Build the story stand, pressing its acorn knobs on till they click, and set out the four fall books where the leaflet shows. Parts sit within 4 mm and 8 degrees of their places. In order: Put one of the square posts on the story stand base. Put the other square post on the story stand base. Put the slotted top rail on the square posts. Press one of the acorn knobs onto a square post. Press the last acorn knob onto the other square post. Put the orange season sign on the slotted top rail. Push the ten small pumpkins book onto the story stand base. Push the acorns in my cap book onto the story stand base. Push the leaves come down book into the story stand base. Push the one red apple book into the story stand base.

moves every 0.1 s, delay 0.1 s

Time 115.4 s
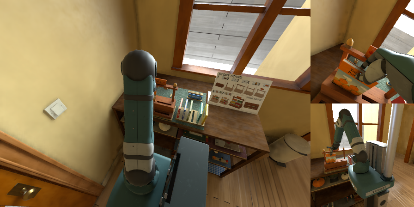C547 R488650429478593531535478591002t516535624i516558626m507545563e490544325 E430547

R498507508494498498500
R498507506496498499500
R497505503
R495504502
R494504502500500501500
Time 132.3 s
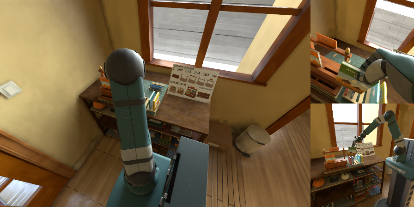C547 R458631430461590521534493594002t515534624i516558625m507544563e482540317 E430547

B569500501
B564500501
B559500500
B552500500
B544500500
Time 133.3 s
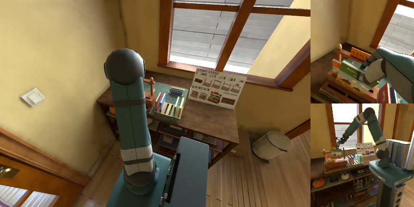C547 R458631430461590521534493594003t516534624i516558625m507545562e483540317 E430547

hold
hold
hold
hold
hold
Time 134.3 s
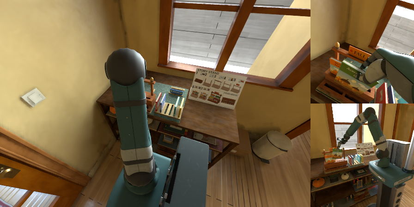C547 R463633428464590522534491594002t515534624i516558625m507545562e484539316 E430547

R539519490510502494500
R528522498516503497500
R516521506520503501500
R507516508518503502500
R503511506513502502500
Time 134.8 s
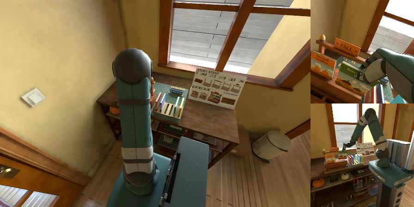C547 R478642426471586543536469588002t515535624i516559626m507545562e487541320 E430547

R501504503507501501500
hold
R500499500501500500500
hold
R500500499
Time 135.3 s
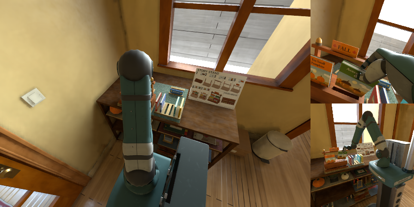C547 R479645428470579553538459583002t515535624i516559626m507545562e487544325 E430547

R500500499501500501500
R502505498503502504500
R503509498506503506500
R501509499505502505500
R497506501503501503500
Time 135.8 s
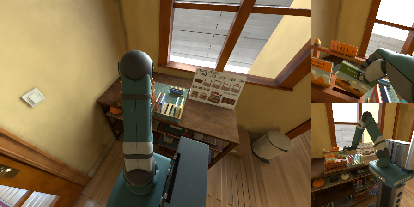C547 R479647428468576557542457580002t515535624i516559626m507545562e487546328 E430547

R494504500501500502500
R493503498501499502500
R494502496
R496501496500499501500
R501499503494501501500
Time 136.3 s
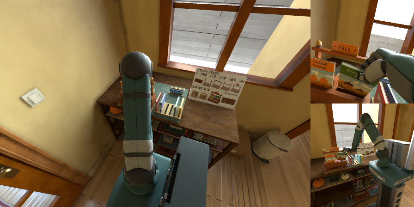C547 R477649427465573559544457579002t514535624i516559626m507545562e487548331 E430547

R505497512489502501500
R508497516486502501500
R509499515486502500500
R507501513487501499500
R505503511489500498500
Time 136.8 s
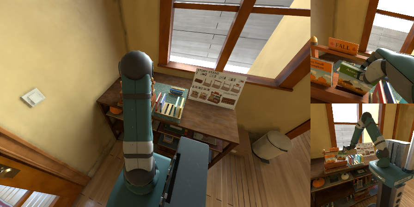C547 R479648432465581547546471584002t515535624i516559626m507545562e487546328 E430547

R503505507493499498500
hold
hold
hold
R501499500
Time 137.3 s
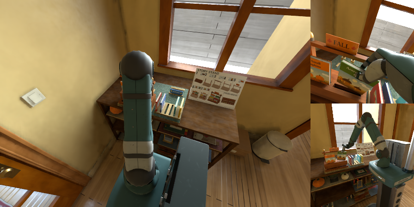C547 R480648435466586538545479587002t517535624i516559626m507545562e488546329 E430547

R501495500
R501491498502500500500t499512496i503485495
R500488495505500500500
R499491491508500500500
R499496488510499499500
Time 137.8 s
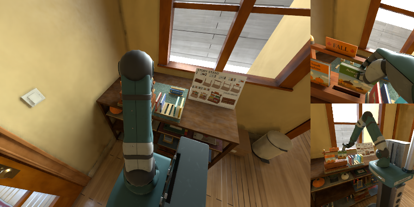C547 R480645433467585542545476586002t515535624i517559626m507545562e488545326 E430547

R499499488512499499500
R499500488512499499500
R499500489510500500500
R499500491508500500500
R499500495505500500500
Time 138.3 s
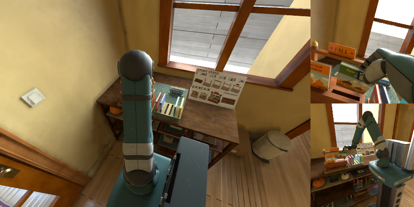C547 R480644428467576556544459580002t515535624i517559626m507545562e488544325 E430547

hold
hold
hold
hold
hold
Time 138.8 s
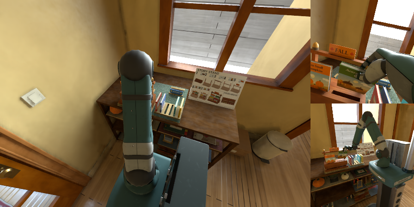C547 R480644427467574558544457579002t515535624i517559626m507545562e488545326 E430547

hold
Rt502512495
hold
hold
hold
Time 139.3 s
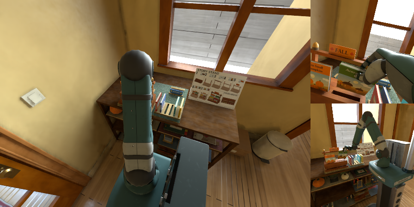C547 R480644427467574558544457579002t516535623i517558626m507545562e488545326 E430547

hold
hold
hold
hold
hold
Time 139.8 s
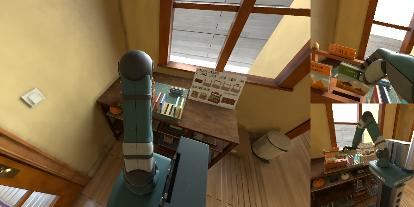C547 R480644427467574558544457579002t516535623i517558626m507545562e488545326 E430547

hold
hold
hold
hold
hold
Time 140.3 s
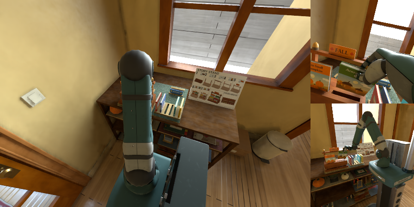C547 R480644427467574558544457579002t516535623i517558626m507545562e488545326 E430547

hold
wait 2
R501507499503502506500
R501513500504504511500
R499513501503503509500
R496507501502501504500
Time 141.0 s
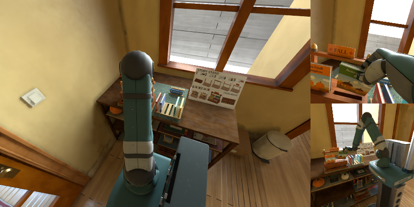C547 R480646427465571561547458577002t516535623i517558626m507545562e488547330 E430547

R494503499502500502500
R494503497501499502500
R495502496
R496501496
R501498503495501501500
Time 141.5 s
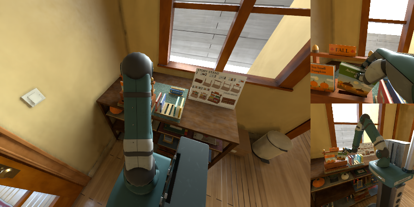C547 R477649427460567563551459576002t516535623i517558626m507545562e487549332 E430547

R506496512489502502500
R509496516486502501500
R509497515485502500500
R506499513487501499500t502512497
R504500511489500498500
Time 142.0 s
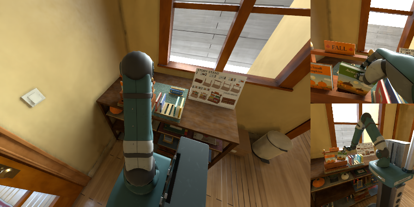C547 R480649432460576551554474580002t516535623i517558626m507545562e488547329 E430547

R502501506493499499500
hold
R500499500500500500500
hold
R500500501500500499500
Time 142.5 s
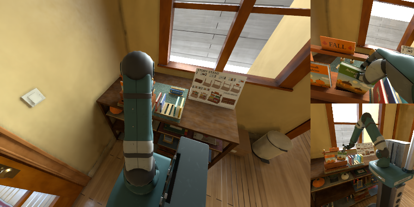C547 R481649434461582543553482583002t516535624i517558626m507545562e488547329 E430547

R499503504497498498500
R497506508495497496500
R497507509495497497500
R498507507496499498500
R499505504
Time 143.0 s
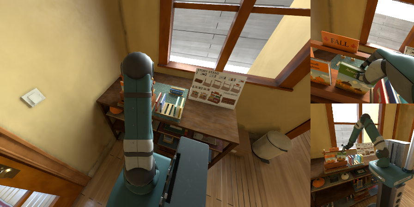C547 R480652437463586536549485586002t516535624i517558626m507545562e488548331 E430547

R499502502499500500500
R499501501
R499501501
R496502502501500501500
R493503502
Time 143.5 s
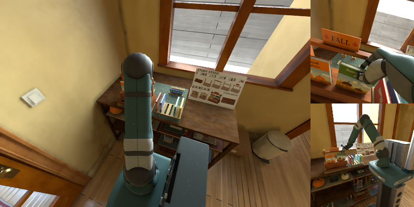C547 R479654438463586534549487586002t516535624i517558626m507545562e487550333 E430547

R491505503502500502500
R491505503
R494503502501500501500
R498501501
hold
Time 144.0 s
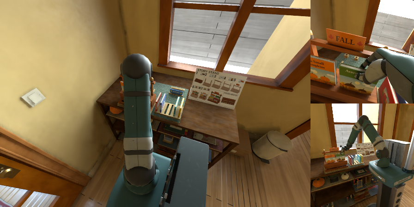C547 R475655439460585536549486586002t516535624i517558626m507545562e486551335 E430547

hold
R500501500t501506498i500492497
Rt500499500i500499500
Rt500498500i500502500
Rt500496500i500504500
Rt500494500i500508499m500500502
Ri499506499m500499507
Rt500498500i499503500m500498508
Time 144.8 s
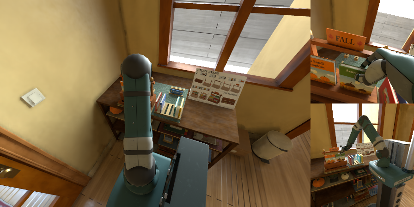C547 R475656439460585536549486586009t516530624i517563626m507545563e486551336 E430547

Rt499500500m500499507
Rm499500505
Rm499500502
Rm500500502
hold
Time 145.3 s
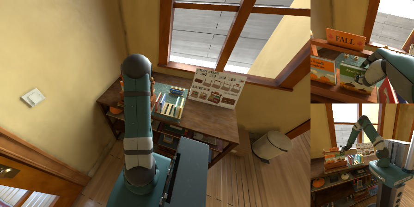C547 R475656440460585536549486586012t515528624i516566626m506543573e486551336 E430547

hold
R500493500
R499485499
R498475493500500500500m500500501
R496471488500499500500
R495476486
R495485487499499500500
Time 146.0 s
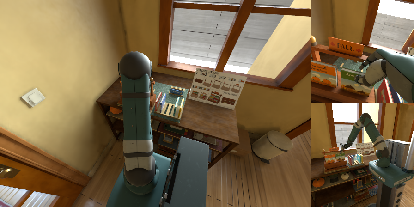C547 R474647437460584536549486586012t515528624i516566626m507543574e486547329 E430547

R496493493
hold
hold
hold
hold
R500500499
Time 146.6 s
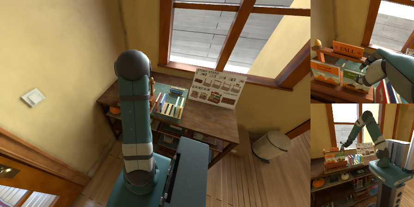C547 R473643434460585535548487587012t515528624i516566626m507543574e486544325 E430547

B496500500
B489500500
B480500500
B471500500
B463500500
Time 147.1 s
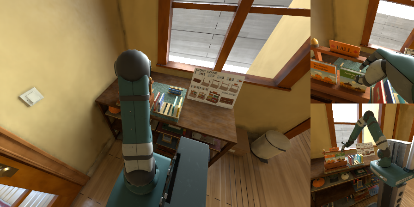C547 R473643434460585535548487587012t515528624i516566626m507543574e485544325 E430547

B456500501
B449500501
B443500501
B438500500
B433500500
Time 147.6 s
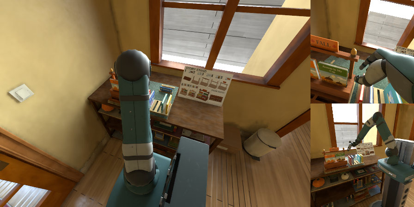C547 R473643434460585535548487587012t515528624i516566626m507543574e483544326 E430547

B429500500
B426500501
B425500501
B424500501
B425500501
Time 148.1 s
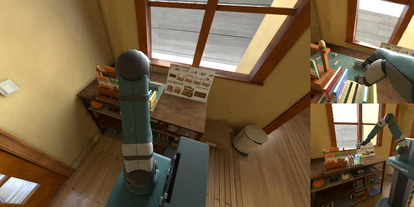C547 R473643434460585535548487587012t515528624i516566626m507543574e482544326 E430547

B426500501
B429500500
B432500500
B437500500
B442500501
